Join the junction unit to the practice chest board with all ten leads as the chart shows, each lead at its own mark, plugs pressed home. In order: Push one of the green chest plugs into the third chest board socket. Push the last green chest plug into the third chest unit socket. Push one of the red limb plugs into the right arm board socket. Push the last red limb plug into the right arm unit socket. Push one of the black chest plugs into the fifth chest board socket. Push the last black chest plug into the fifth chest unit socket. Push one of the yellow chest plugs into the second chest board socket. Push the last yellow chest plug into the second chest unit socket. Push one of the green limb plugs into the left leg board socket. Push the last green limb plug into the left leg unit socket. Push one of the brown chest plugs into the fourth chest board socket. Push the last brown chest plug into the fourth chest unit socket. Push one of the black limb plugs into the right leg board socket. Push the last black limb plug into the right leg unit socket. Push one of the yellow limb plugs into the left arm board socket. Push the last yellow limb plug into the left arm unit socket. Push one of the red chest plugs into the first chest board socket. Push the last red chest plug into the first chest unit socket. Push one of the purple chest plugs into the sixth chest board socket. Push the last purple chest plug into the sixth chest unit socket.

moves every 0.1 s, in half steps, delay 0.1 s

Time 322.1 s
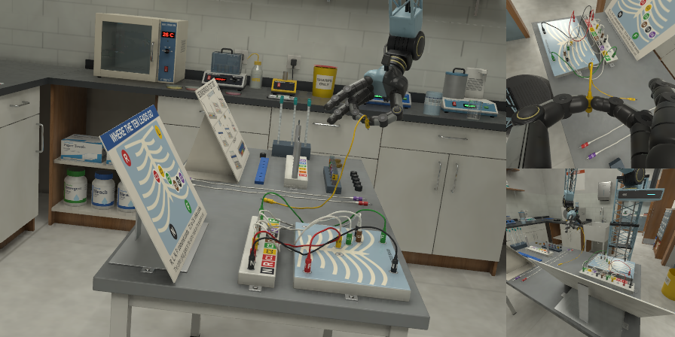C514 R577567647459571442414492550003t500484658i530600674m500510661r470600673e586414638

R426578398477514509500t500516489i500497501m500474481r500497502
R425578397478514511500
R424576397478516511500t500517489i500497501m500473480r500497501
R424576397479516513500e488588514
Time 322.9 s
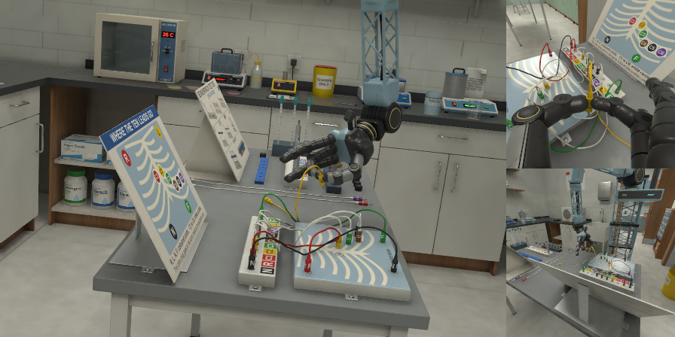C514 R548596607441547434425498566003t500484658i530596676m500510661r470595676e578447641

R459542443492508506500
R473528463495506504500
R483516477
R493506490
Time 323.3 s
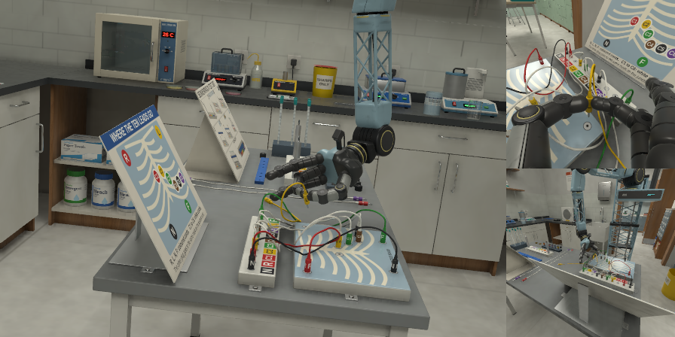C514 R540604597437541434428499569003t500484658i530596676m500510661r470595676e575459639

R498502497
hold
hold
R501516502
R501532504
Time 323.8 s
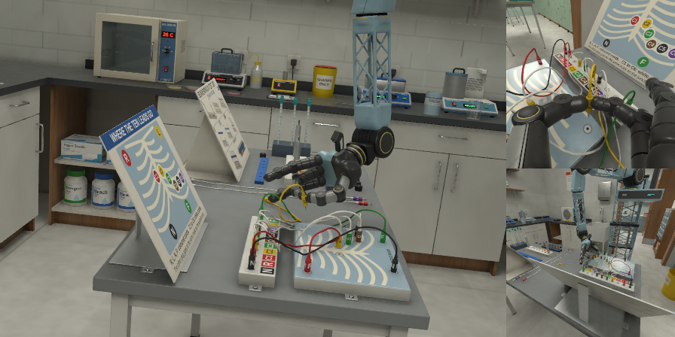C514 R539605596436541435428499570003t500484658i530596676m500510661r470595676e575460639

R505544506
R505542506
R505532504
R500520500
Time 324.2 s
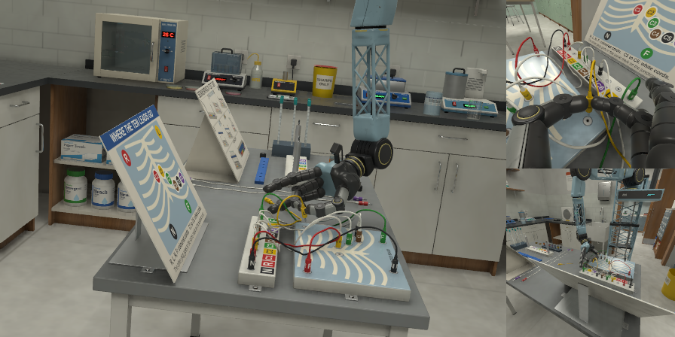C514 R540613597436541435428499569003t500484658i530596676m500510661r470595676e575468639

R500514500
R500512500
R503510500t500518488i500499501m500472479
R501506502
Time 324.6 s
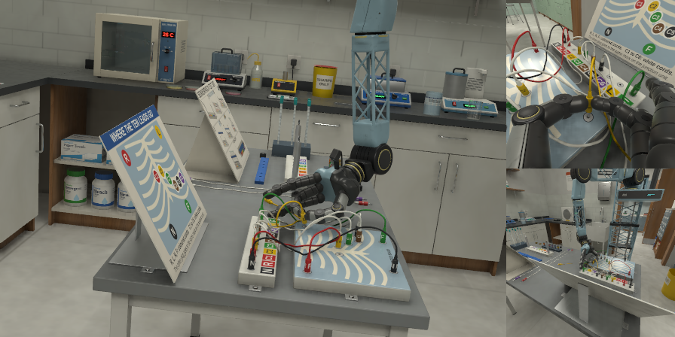C514 R540616597436541435428499569002t500484658i530596676m500510661r470595676e576471639

R504506505
R506506508
R510506510
R512506513
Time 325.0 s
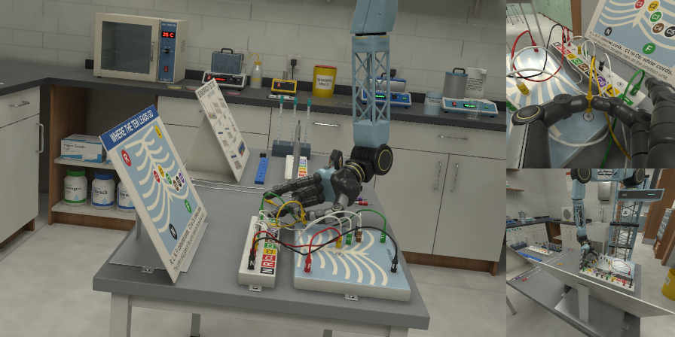C514 R540616598436541435428499569002t500485658i530595676m500510661r470595676e576472639

R513506515
R513506515
R512504513
R512504513
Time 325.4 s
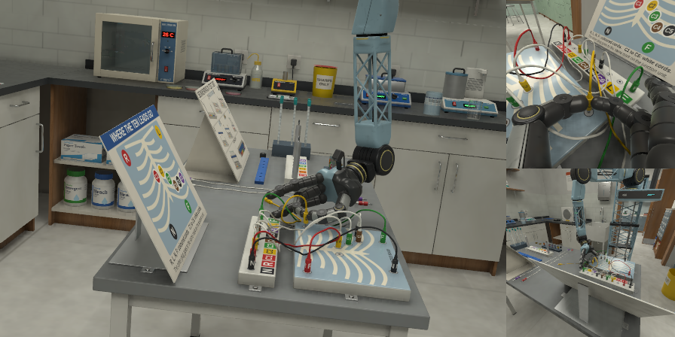C514 R542616599436541435428499569002t500485658i530595676m500510661r470595676e577472640

R511504512
hold
hold
hold
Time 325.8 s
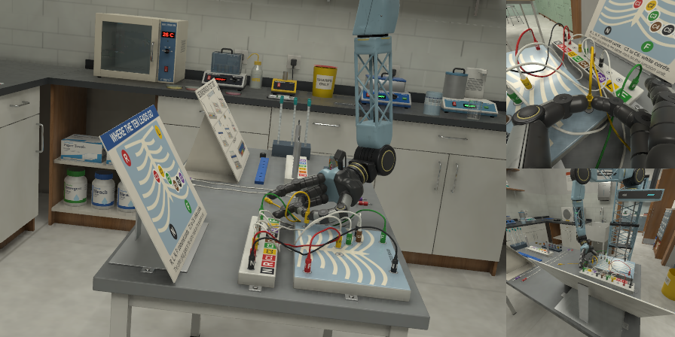C514 R543616600436540435428499570003t500484659i530595676m500510661r470595676e577473641

hold
hold
R501502502
R498504497
R498506497
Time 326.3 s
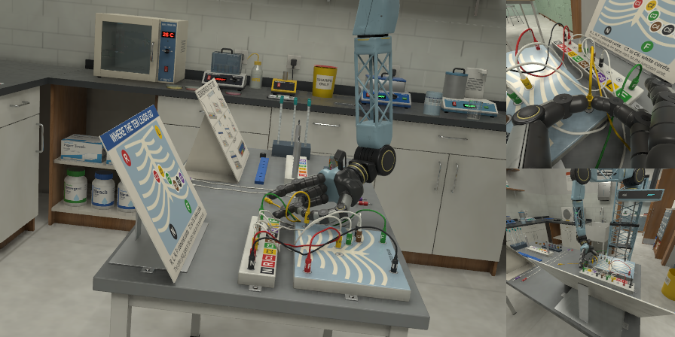C514 R543616600436540435428499570003t500484659i530595676m500510661r470595676e577473641

R500508500
R501510502
R502508503
R504512505
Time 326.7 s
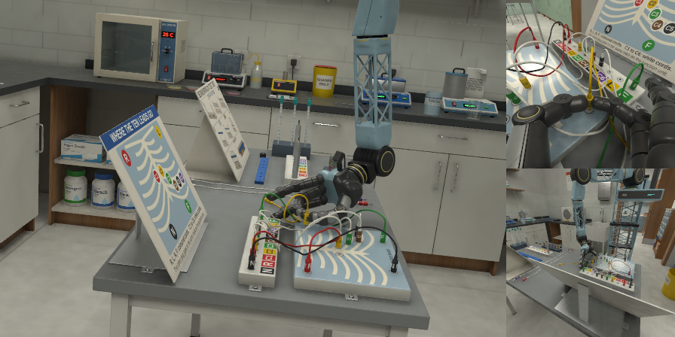C514 R542617599436541435428499570003t500484659i530595676m500511661r470595676e577473640

R504512505
hold
hold
R502506503
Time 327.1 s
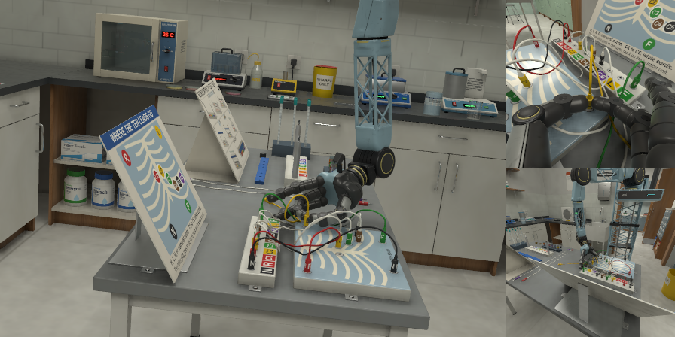C514 R543618600436541435428499569003t500484659i530595676m500511661r470595676e577474640

hold
hold
Rt500517489i500503499m500473481r500503499
Rt500508494i500514492m500486490r500513493
Rt500499498i500522487m500502497r500521488
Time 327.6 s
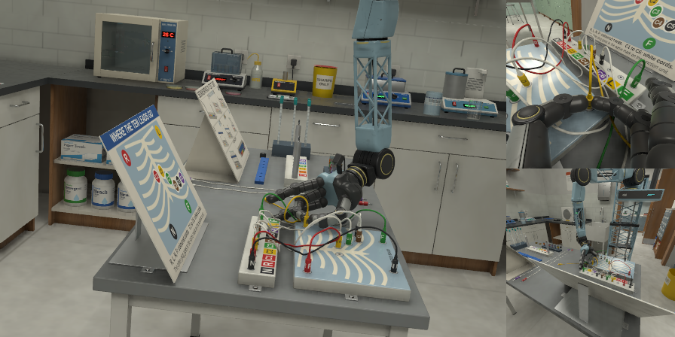C514 R543619600436541435428499569003t500484659i530597676m500511662r470597675e577475640

Rt500495499i500519488m500508498r500517490
R502502503t500495500i500515489m500509499r500516489
Rt500495500i500510492r500512491
Rt500498500i500507494m500503500
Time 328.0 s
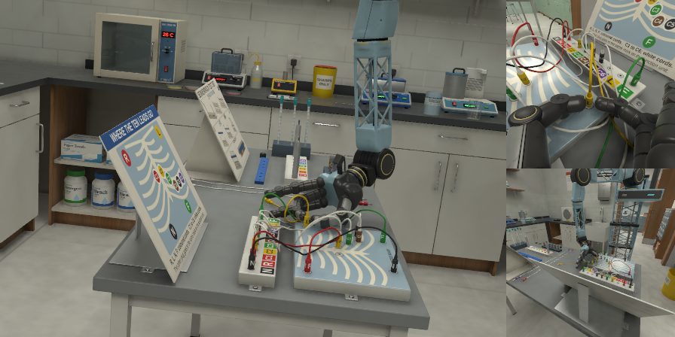C514 R543619600436541435428499570014t500480658i530619662m500518660r470619662e577475640

hold
Rm500499500
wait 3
R499492498504500495500
R498482497514500485500
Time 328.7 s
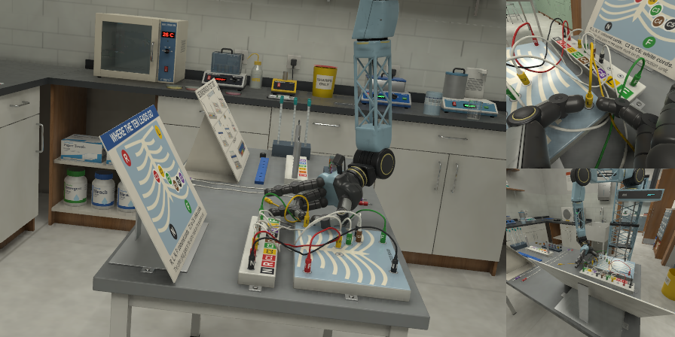C514 R543619600436541435428499570016t500479658i530624658m500518660r470623659e577475640

R495472496522500476500
R495468494526500471500
R498474494522500476500
hold
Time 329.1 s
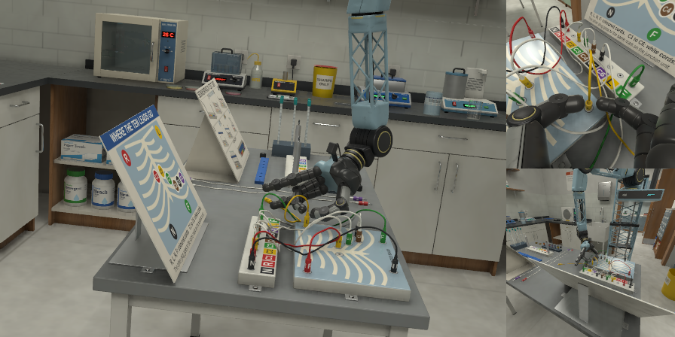C514 R542614600444560442429500570016t500479658i530623658m500518660r470623659e571460633

R500496500
hold
hold
Rt500502500m500499500
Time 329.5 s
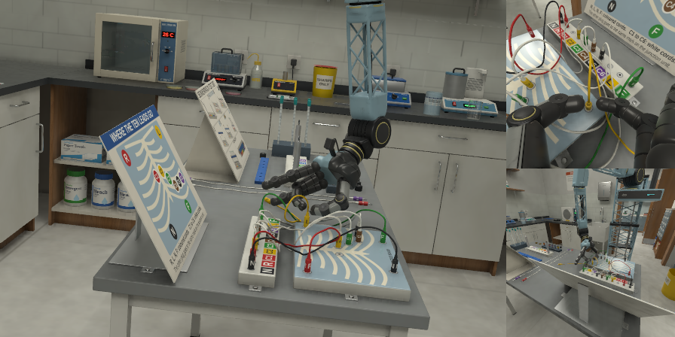C514 R542613600446563444428500570016t500479658i530623658m500518660r470623659e568454629

Rt500505500m500496500
Rm500496500
Rt500504500m500496500
Rt500504500m500495500
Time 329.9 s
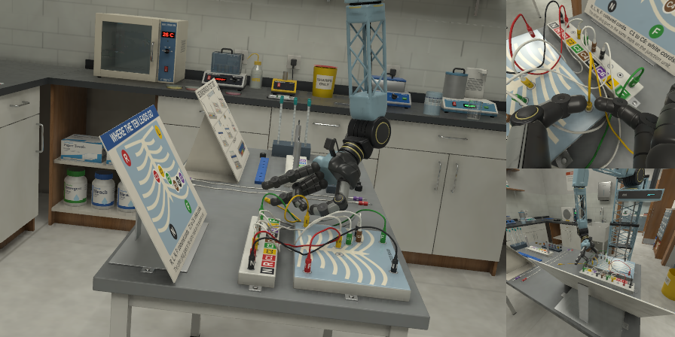C514 R542613600446563444428500570009t500483658i530623658m500515660r470623659e568454629

hold
Rt500504500m500495500
Rt500504500m500495500
Rt500504500m500495500
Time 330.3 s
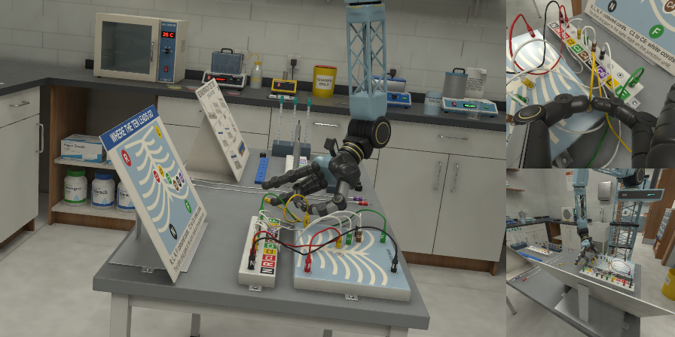C514 R542613600446563444428500570000t500486658i530623658m500510660r470623659e568454629

Rt500499500m500495500
Rt500503498i500501499m500495497
Rt500510494i500498502m500484490r500498501
Rt500517489i500494505m500476482r500495504
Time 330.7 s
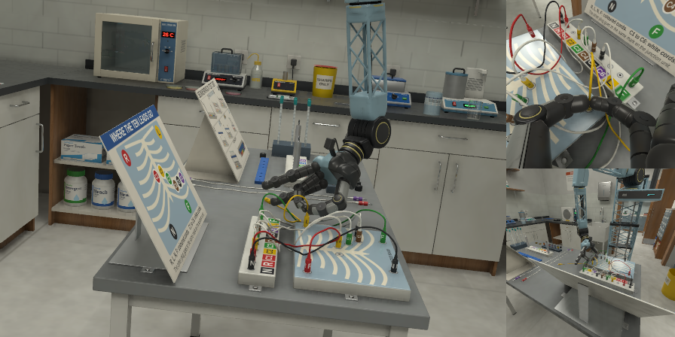C514 R542613600446563444428500570000t500486659i530623658m500508661r470623659e568454629

Rt500518488i500491507m500473480r500492506
R499502498t500518487i500491507r500494505
R499506498t500519487i500494505m500473479r500496503
R499510498i500497502r500498501
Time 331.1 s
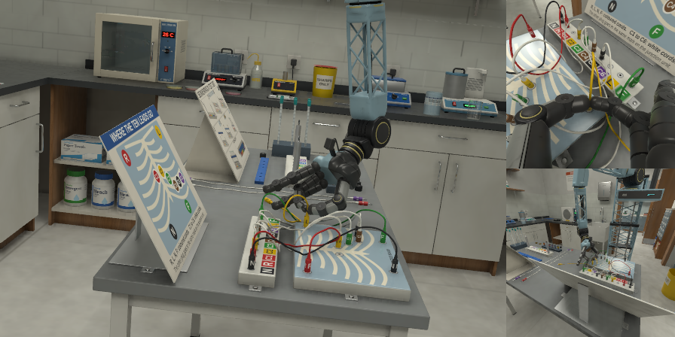C514 R542613600446563444428500570000t500487659i530610669m500509661r470611668e568454629

R499514498r500498501
R499520498i500498501r500498501
R498522497i500497502r500495503
R496524498
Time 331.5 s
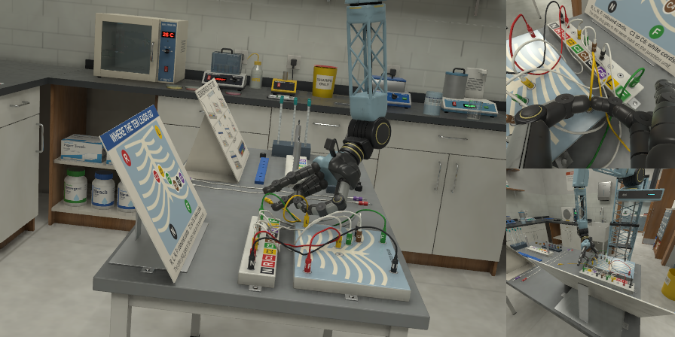C514 R542613599446563444428500570000t500487658i530608670m500509661r470608670e568455629

R497522500t500518488i500497502r500495503
R500520500i500499501m500471479r500496502
R501520502
hold
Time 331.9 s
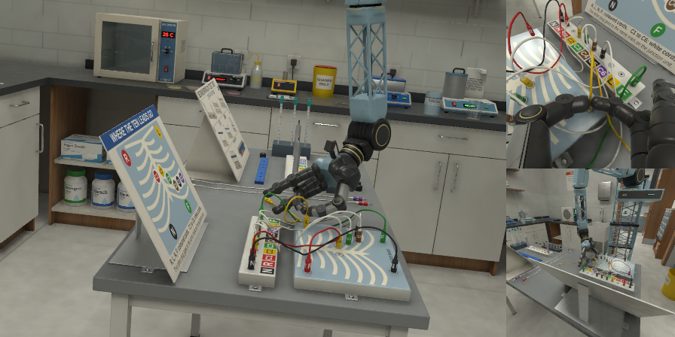C514 R542614599446563444428500570000t500487658i530606672m500510661r470602673e568456629

Ri500502499r500497501
hold
Rr500497501
Rr500496502
hold
R501516502t500516490i500503498m500474481r500500499
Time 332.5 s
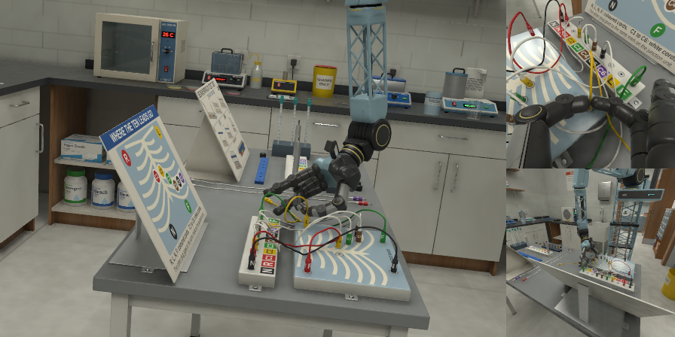C514 R542614599446563444428500570000t500487658i530606671m500510661r470597676e568456629

R501512502t500505495i500505496m500488490r500513493
R501506502t500493499i500511491m500506497r500521487
R501498502t500488501i500511492m500513499r500526483
R500482500t500487503i500511492m500515501
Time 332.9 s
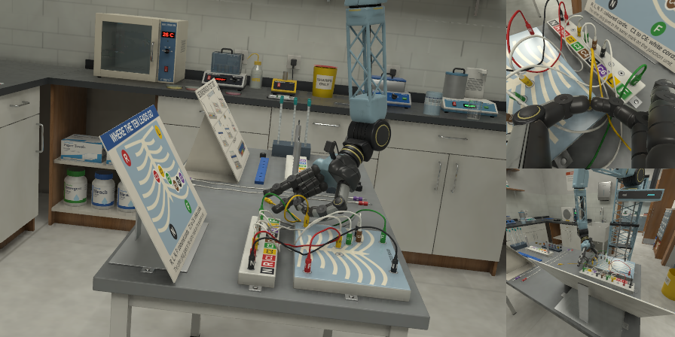C514 R543615600446563444428500570003t500485656i530609669m500511658r470611667e568456629

R502464499t500492501m500509502
R509450506i500505496
R519436516i500505495
R516428533508490494500i500505495
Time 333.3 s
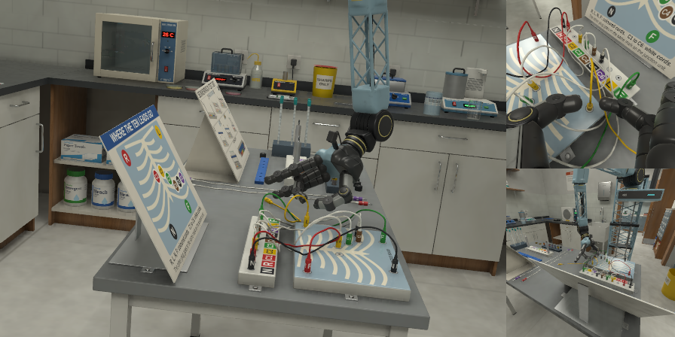C514 R544607600446563445428500570024t500475658i530619662m500523660r470624657e569450629

R501426549523470483500i500505496
R482438553535454477500i500503497e472388411
R471458551544446475500e465414394
R470474547546442479500i500505496
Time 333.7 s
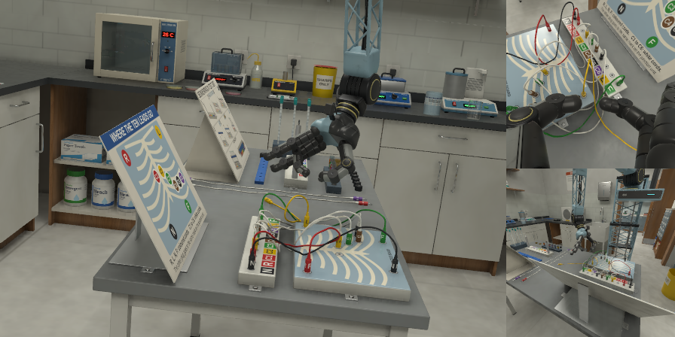C514 R544594610465577447415498553025t500475658i530619662m500523660r470624657e567430621

R463484554548432485500i500503497
R454490566550420491500
R451496583547410500500i500505496
R450498594542406507500i500503497e478516442
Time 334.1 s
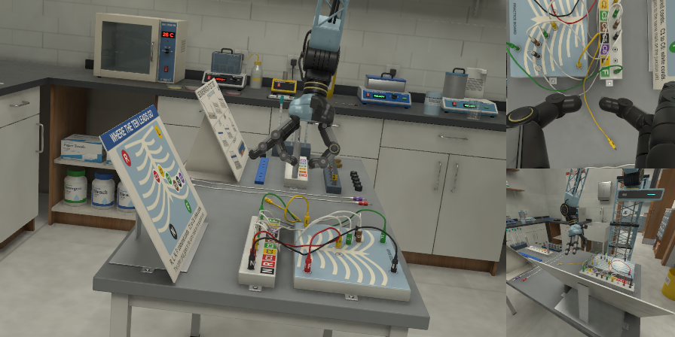C514 R537591622494593465400496506025t500475658i530617664m500523660r470624657e559423598

R450500601535406514500
R447500603530404518500i500505496
R449500609524402519500i500504497
R447500613518402521500e518516569
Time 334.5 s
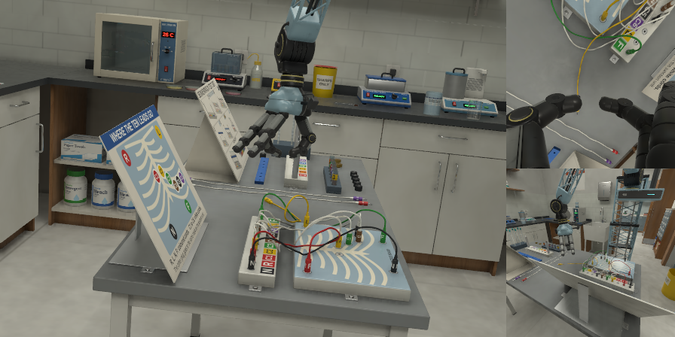C514 R528591643501599485419492442025t500475658i530618663m500523660r470624657e556427593

R448504615510410520500i500505496e524528587
R451510610503420515500i500504496e522546585
R460524588500438507500e515566571
R469536562500458503500i500503497e511568552
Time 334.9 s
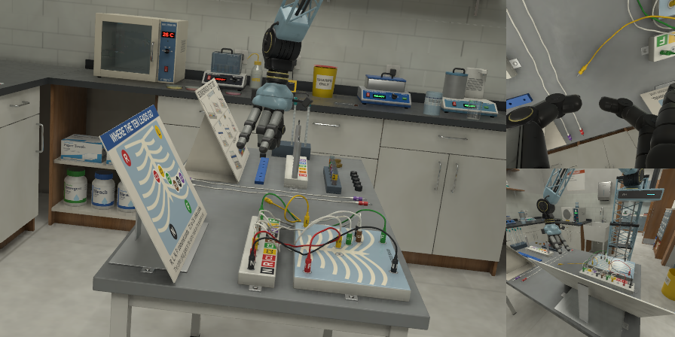C514 R518592665498599489469488406025t500475658i530622660m500523660r470624657e560433608

R483538537501476502500i500503497e506556535
R489528523501488502500
R495512511
Ri500503497
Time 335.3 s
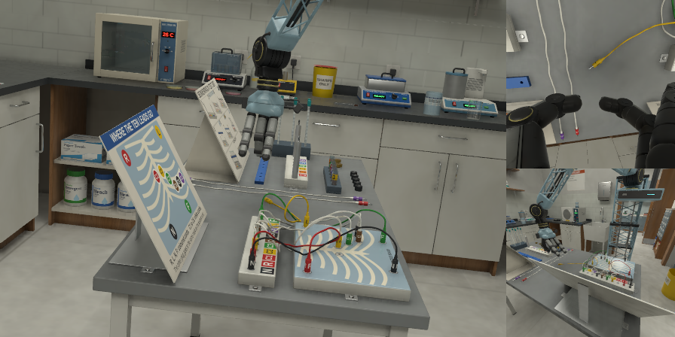C514 R514599672499599488485488402025t500475658i530620661m500523660r470624657e561445616

R500500500501500502500
hold
Ri500503497
R502502499500504500500
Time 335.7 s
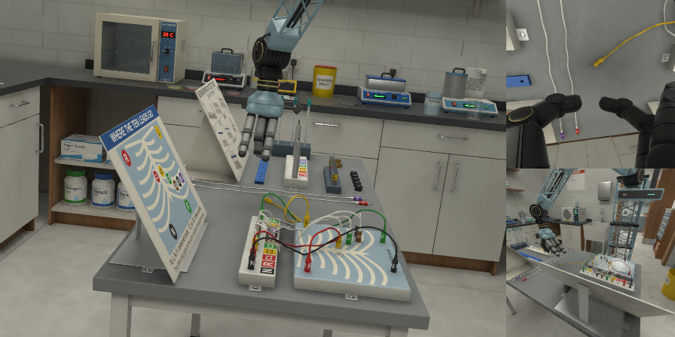C514 R514599672499599488485488402025t500475658i530619662m500523660r470624657e561445617

R504506495500510500500i500503497
R507512490500520500500i500503497
R514522482500536500500i500503497
R520534476500554500500
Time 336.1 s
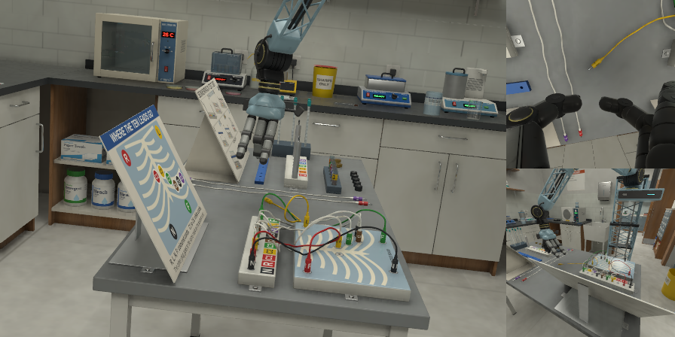C514 R515600671498599488475488404025t500475658i530617664m500523660r470624657e561446616

R527548466500570500500i500505496
R531560460500582500500e491512484
R532570459500584500500
R530576466500574500500i500505496
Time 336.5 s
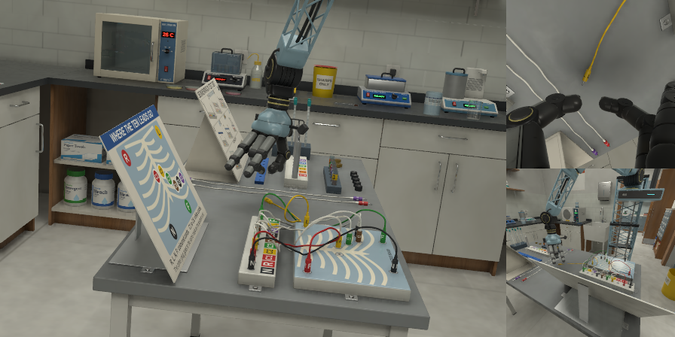C514 R520611664493599491431488428025t500475658i530620662m500523660r470624657e559447612

R519574479501548502500i500504496
R509564489501524502500
R503546498i500504496
R500530500i500503497
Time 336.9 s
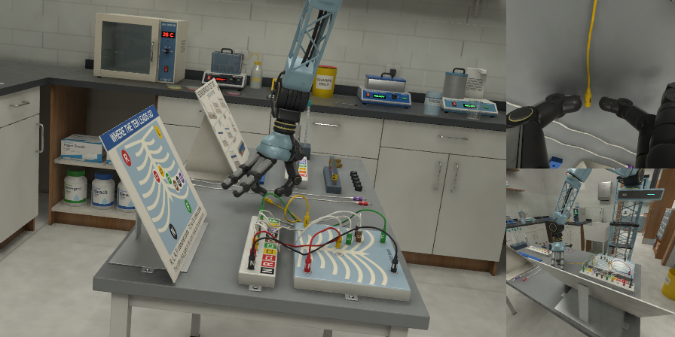C514 R523625661490599494413489452025t500475658i530620661m500523660r470624657e557456611

R500520500e504516509
R499514498e503510508
Ri500503497e500506507
Rt500500501
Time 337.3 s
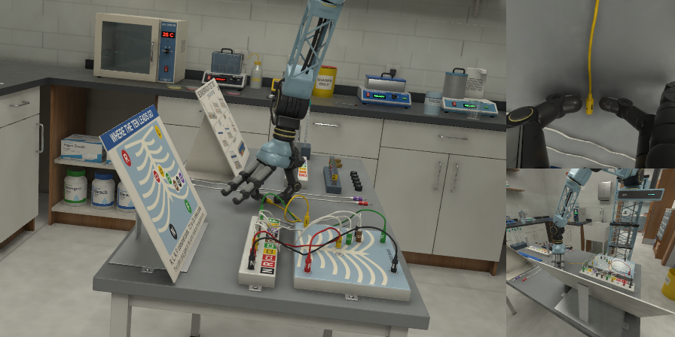C514 R524628661490599495413489452024t500475657i530619662m500523660r470624657e558460612

Ri500503497
Rt500500502i500503497
Ri500506494m500499500
Rt500503501m500495500
Rt500504501
Rm500495500
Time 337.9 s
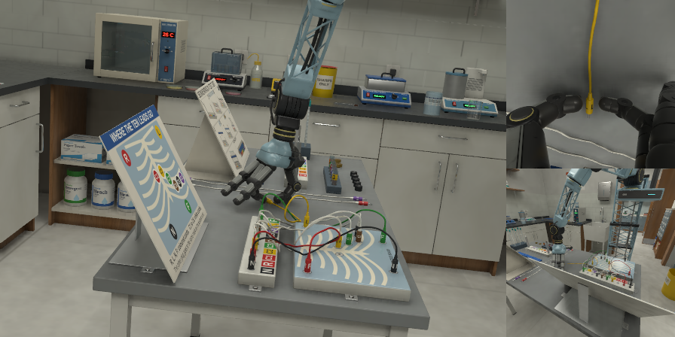C514 R524628661490599495413489452022t500476657i530618663m500522660r470624657e558460612

Rt500503501m500495500
Rt500502501m500495500
Rt500503501m500495500
Rt500503501m500495500
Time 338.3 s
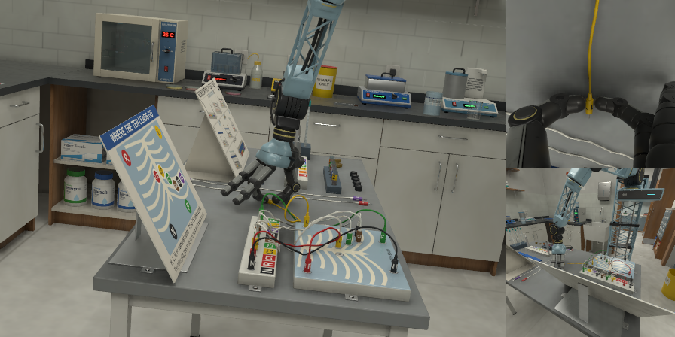C514 R524628661490599495413489452011t500481657i530619662m500515660r470624657e558460612

Rt500503501m500495500
Rt500499500m500498499
Rt500501499i500504496m500495497r500499501
R500500500t500503499i500503497m500494497r500497502
R500494500i500503498r500497503
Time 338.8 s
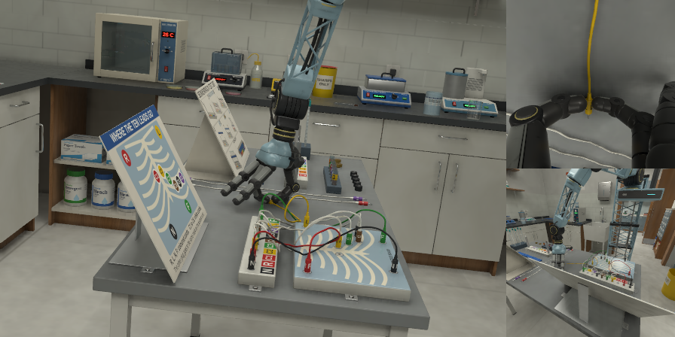C514 R523628661490599495413489452006t500482657i530618663m500511660r470624658e558460612

R500484500
R502474499i500503497r500496503
R500460500t500504498i500501499m500495497r500497502
R500448500i500498502m500494497r500497502
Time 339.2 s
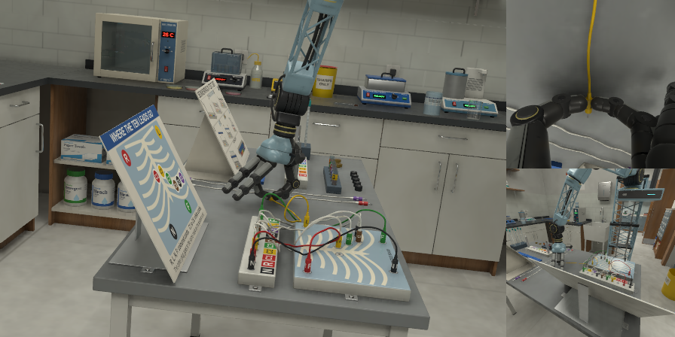C514 R523625661490599495413488452004t500483658i530620661m500510660r470619662e558457612

R500448500t500505498i500495504m500493497r500497503
R500456500t500506497i500496503m500492496r500496503
R500476500
R500490500t500507497i500498501m500490495r500500499
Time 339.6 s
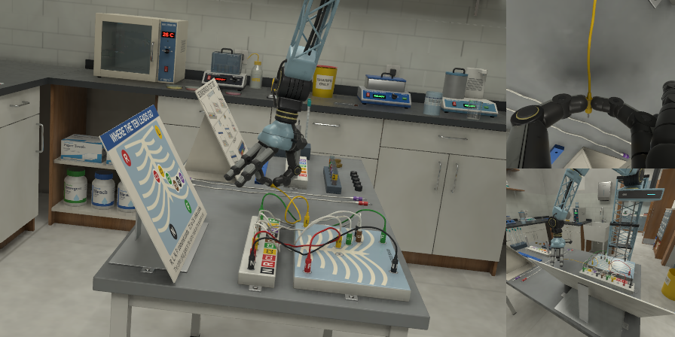C514 R523615661489599495413488452004t500483658i530616664m500510660r470615665e558449610

Rt500507496i500497502m500489494r500505496
Rt500508496i500496503m500488494
hold
R500496497499500498500t500509495i500497502m500487493r500504497e504494505
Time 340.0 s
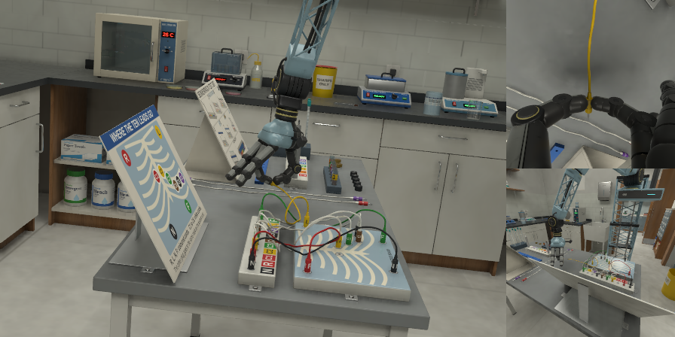C514 R523615661490599494413488452003t500484658i530613666m500510661r470613667e557448609

R499490496496502498500i500497502m500486492r500503498e502492499
R499476491493502498500e499486491
R497460482490502493500t500510494i500497501m500485491r500501499e495480484
R495444469483504490500i500497501m500484490e494472475
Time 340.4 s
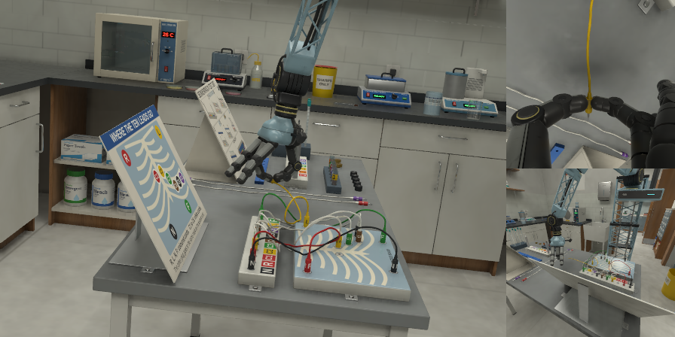C514 R523612659491599491413488453003t500484658i530610668m500510661r470615665e558447609

R495430452474506484500e493474473
R492432431463510480500t500511493i500499501m500483489r500497502e495486484
R486454403450514472500e496522498
R487482383439516470500t500512492i500498502m500481488r500495503e499562518
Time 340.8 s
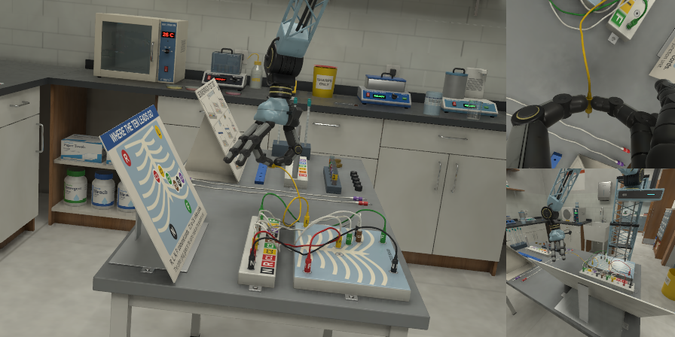C514 R522599648501596473409489460003t500484658i530607670m500510661r470614666e557441605

R486500372434516471500e506580535
R486504372435518476500t500513492i500497502m500480487r500495503
R486504369435518478500i500497502r500494503
R488506372437516482500t500514491i500497501m500479486r500494503
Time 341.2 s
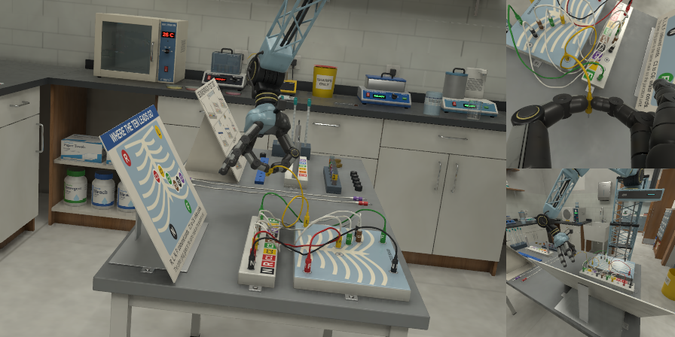C514 R519597622511576436403493475003t500484658i530605671m500510661r470608669e557453609

R489510379443516487500m500478485r500494503
R490516398454514491500i500498501m500477485e514580522
R494528420465512493500e515576517
R494534445478508497500t500515490i500497501m500476483r500497502e512568513
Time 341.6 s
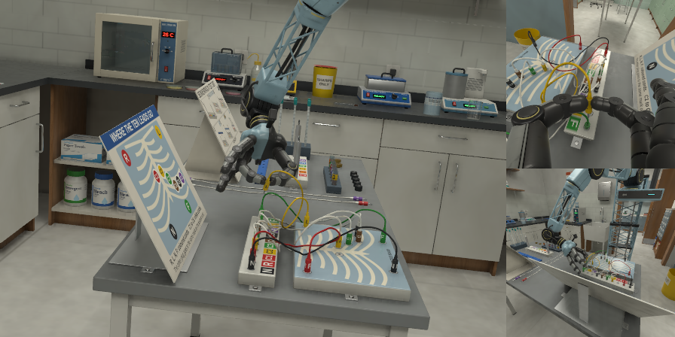C514 R517599599510549413401495486003t500484658i530602673m500510661r470602673e559469612

R497530465486504498500
R496518481493504500500t500516489i500497501m500475482r500497502
hold
R500502497498502501500t500517489i500498502m500474481r500497501
